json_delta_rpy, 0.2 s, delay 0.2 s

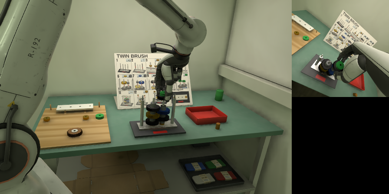R 664 102 162, 0 0 -100, 54 84 0, 51, tips 22 31 176, 33 103 178, 9 103 177, -14 60 80, -31 59 72. Base. Camera 8 -399 459, 69 63 -36, 69 -72 5

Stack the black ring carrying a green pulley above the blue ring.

{"arm": {"position": {"x": -0.1, "y": -0.2, "z": -13.0}, "grip": 0.27}}
